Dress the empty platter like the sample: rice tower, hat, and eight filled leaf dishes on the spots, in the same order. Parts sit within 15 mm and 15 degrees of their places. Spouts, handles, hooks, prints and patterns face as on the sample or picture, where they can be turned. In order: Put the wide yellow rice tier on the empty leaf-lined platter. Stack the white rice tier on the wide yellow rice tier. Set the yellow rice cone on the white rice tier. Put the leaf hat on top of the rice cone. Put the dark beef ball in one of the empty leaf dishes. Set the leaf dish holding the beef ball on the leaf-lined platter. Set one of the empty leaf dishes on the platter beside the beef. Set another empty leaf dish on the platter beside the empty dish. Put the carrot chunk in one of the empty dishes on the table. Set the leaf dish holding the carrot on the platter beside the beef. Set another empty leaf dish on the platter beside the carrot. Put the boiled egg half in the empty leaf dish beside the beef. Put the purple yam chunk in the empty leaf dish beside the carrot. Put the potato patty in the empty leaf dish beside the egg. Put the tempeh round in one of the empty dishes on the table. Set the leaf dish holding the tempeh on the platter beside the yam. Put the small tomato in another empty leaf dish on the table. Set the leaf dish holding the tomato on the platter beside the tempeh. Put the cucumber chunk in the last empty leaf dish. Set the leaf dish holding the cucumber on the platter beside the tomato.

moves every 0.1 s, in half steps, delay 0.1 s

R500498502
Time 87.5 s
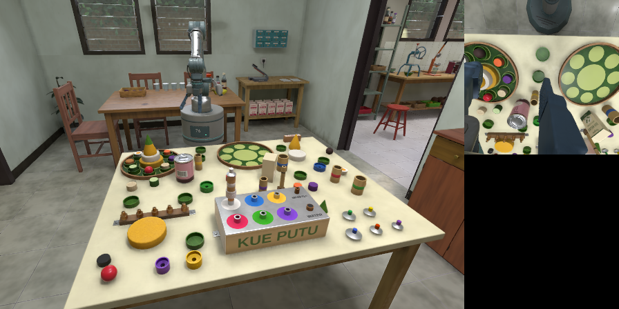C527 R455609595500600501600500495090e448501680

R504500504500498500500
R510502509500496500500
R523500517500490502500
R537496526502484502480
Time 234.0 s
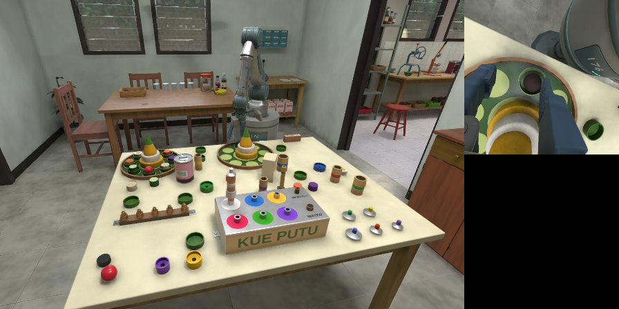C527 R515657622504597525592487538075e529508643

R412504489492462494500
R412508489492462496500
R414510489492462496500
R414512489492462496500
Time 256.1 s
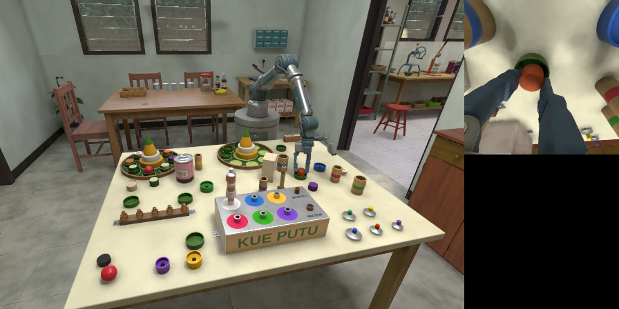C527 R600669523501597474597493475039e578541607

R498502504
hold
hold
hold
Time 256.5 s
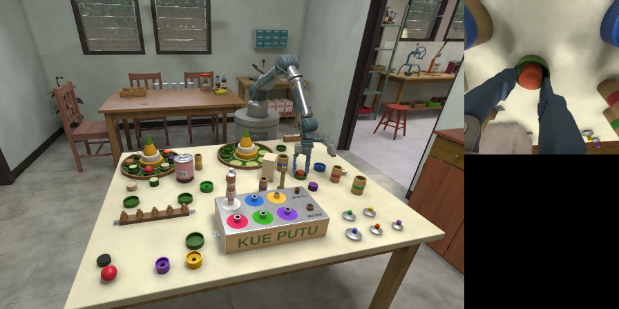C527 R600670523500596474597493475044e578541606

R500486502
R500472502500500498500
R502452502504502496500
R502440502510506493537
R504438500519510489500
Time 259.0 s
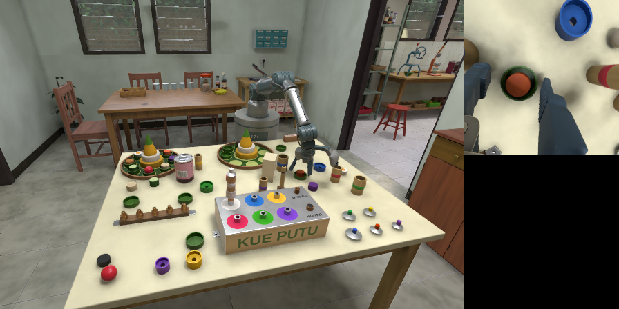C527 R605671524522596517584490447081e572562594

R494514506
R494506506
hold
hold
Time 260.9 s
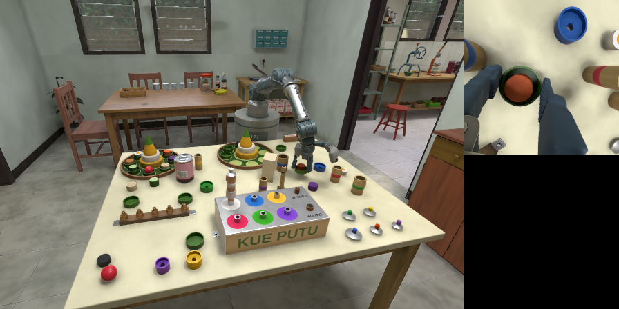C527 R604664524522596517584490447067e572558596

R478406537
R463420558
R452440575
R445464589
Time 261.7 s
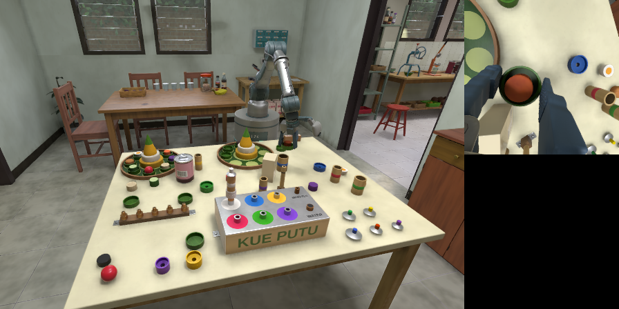C527 R587643552522596516584489447067e563525616

R443512595
R443514595
R443516593
R445518593
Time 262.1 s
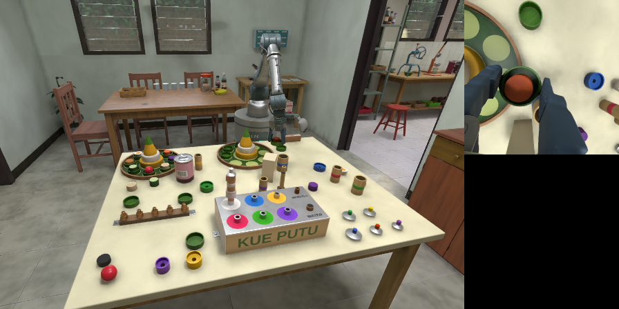C527 R576646571523596516584489447067e557516626

R445520593
R445522591
R445524591
R445528591
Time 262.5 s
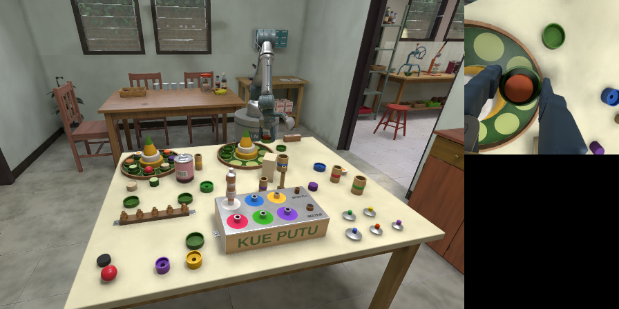C527 R564651590523596517584489447067e551511633

R447528589
R451530581
R460530570
R469532554
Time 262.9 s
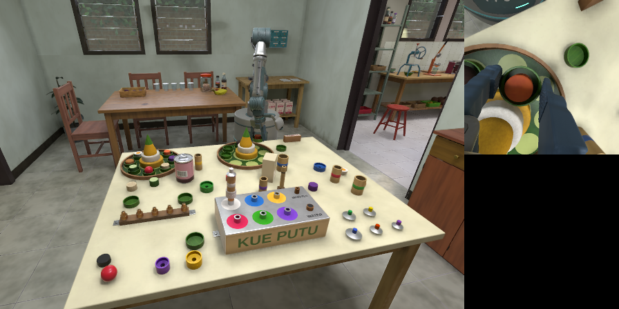C527 R554657607523596517584489447067e545509636

R478532539
R489526521
R498518508
hold
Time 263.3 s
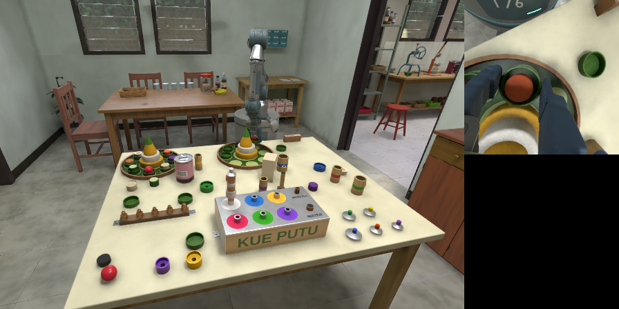C527 R550664613522596517584490447067e541512633

hold
hold
hold
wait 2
R502500502
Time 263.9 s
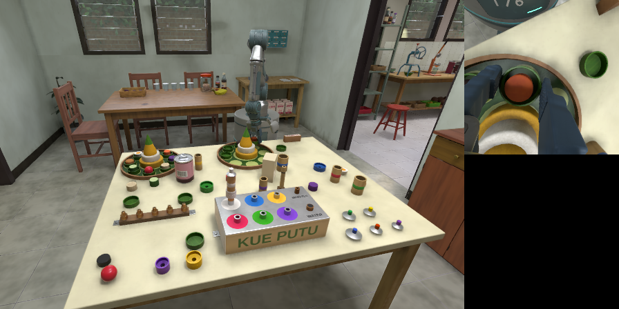C527 R550664613522596517584490447067e541512632

hold
hold
R502498502
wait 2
R502508502
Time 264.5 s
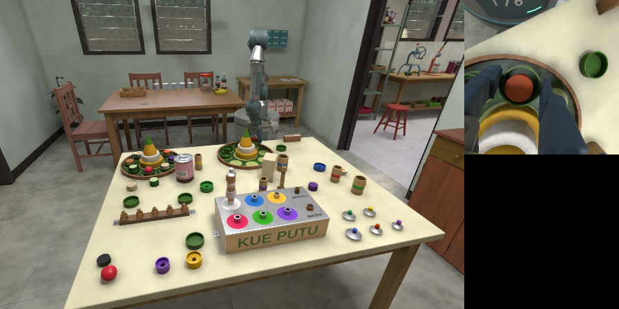C527 R550665614522596517584490447067e541512632

R502520502
R502528500
R500530502
R500526502
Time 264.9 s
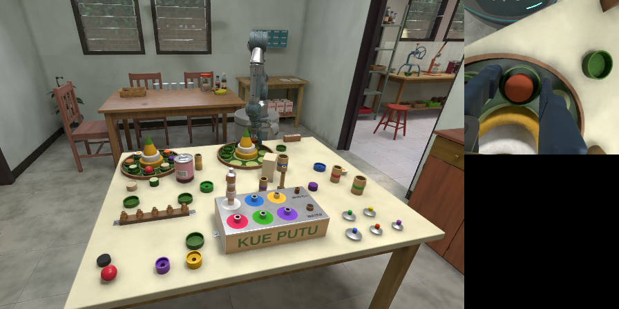C527 R550668613522596517584490447067e541515628

R500520502500500500508
R502510502
hold
hold
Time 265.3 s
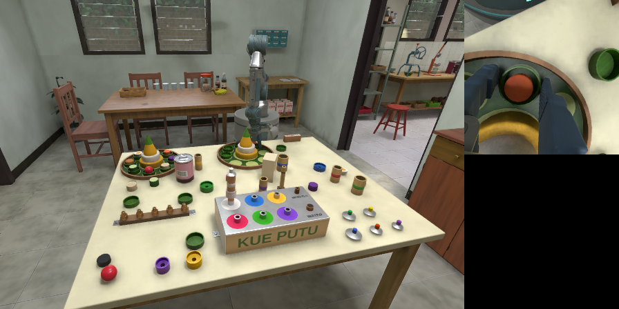C527 R550673614522596518584490447075e540518624

R500498502
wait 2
R502488500
R506476500
R516458499498502500500
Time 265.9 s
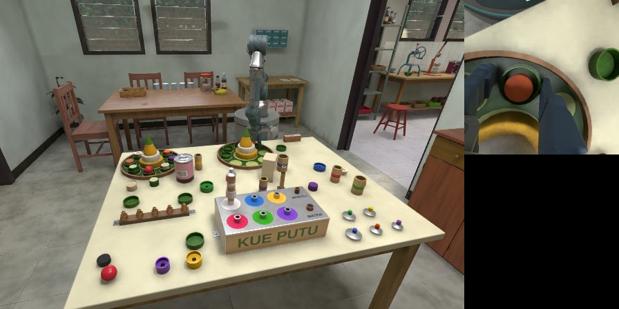C527 R550672613522596518584490447075e540518625

R532446498500504500506
R558444495500510500500
R585454491500514498500
R601474488500516498500
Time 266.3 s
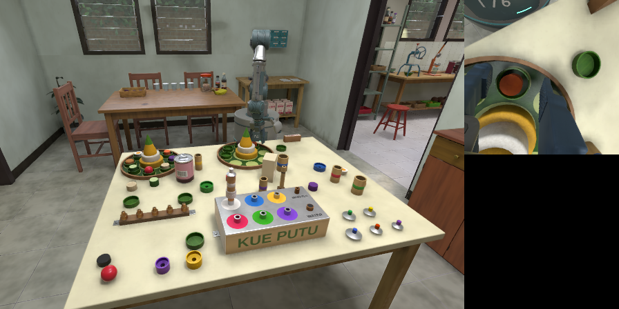C527 R557663612522596516582490444081e546511633

R605492486500518498500
R607508486500518498500
R603518486500518498500
R591522489498516498500
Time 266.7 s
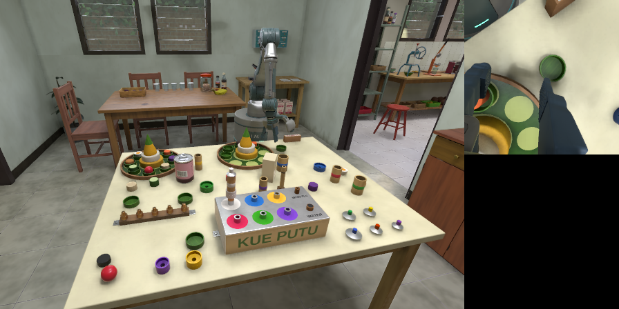C527 R581661609524596513574491433081e561510634

R575522490498514498500
R550518495
R528514496500504498500
R510508499
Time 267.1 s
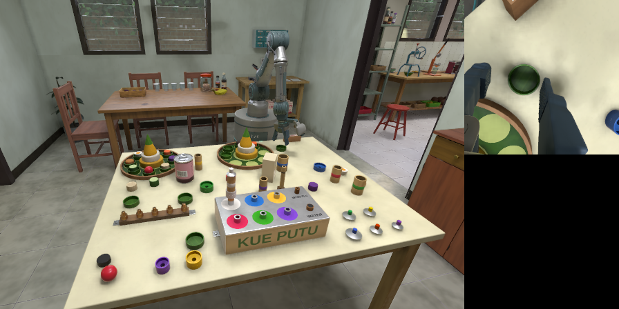C527 R594665607525596511569490428081e568513631

hold
hold
hold
hold
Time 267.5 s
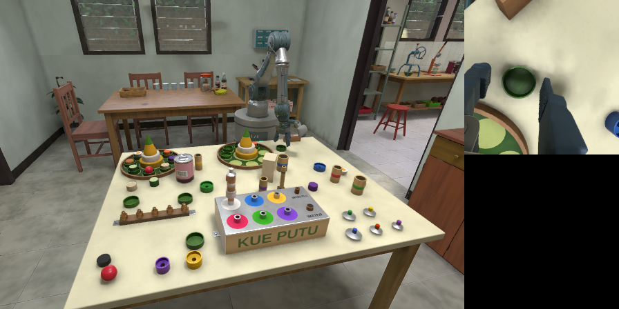C527 R595666607526596511568490427081e569514630

hold
R498498502
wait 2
R498496502
hold
R498500502
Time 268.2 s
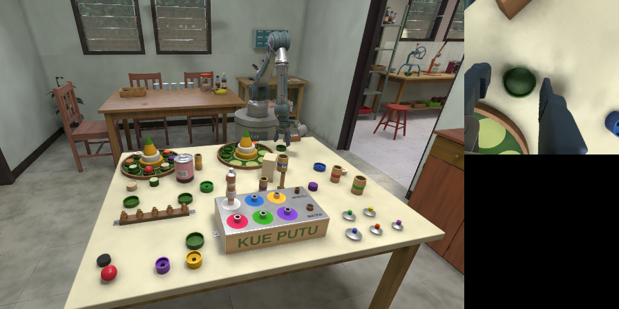C527 R595666607526596511568490427081e569514630

R498508502500502500500
R496518502
R496528502
R498532502
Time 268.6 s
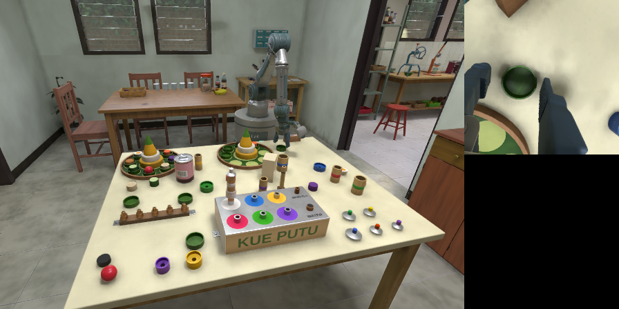C527 R595669607526596511567490427081e569515628

R496528506
R494518508
R494508508
hold
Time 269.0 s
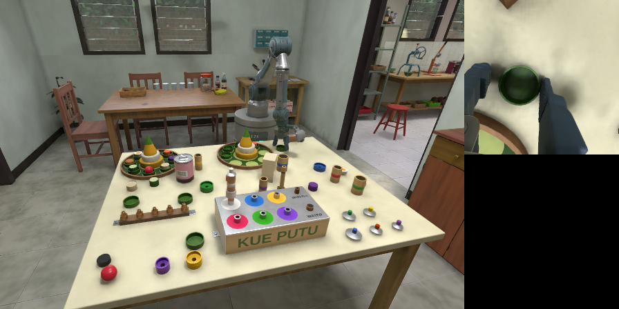C527 R594674608526596511567490427081e570520623

hold
R500498502500500500484
hold
hold
hold
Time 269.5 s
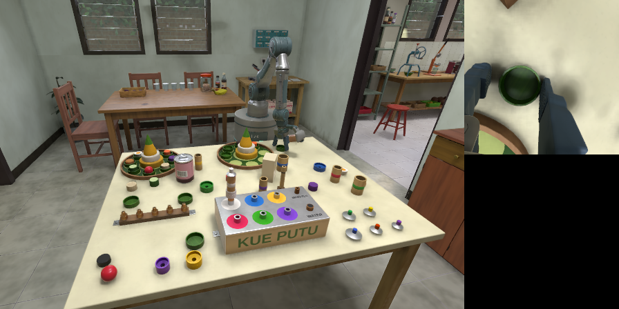C527 R594675608526596511567490427075e570520623

hold
hold
R498490502
R496478502500502500500
R488458497500506500500
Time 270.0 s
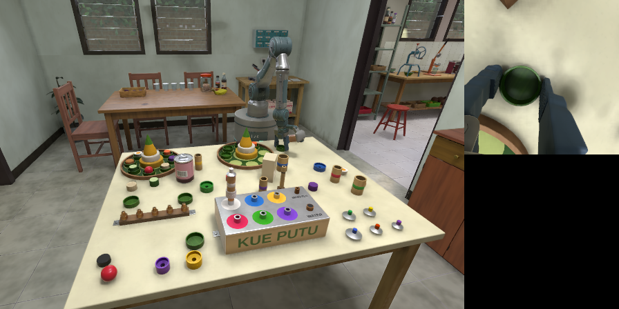C527 R594674608526596511567490427067e570520623

R476446491500510500500
R455446479500518500500
R436458468500526500500
R424474462500532500500
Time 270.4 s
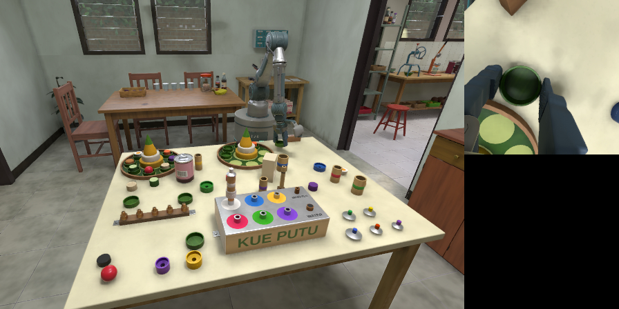C527 R589665605527596509562490422067e565513631

R420488457500534500500
R418498457500536500500
R420502457500536502500
R430506464500532502500
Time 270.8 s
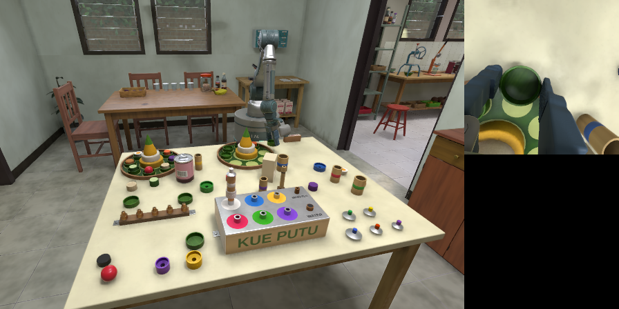C527 R573662596529596503541490409067e553512632

R442506471498526502500
R461508482498516502500
R476510491500510502500
hold
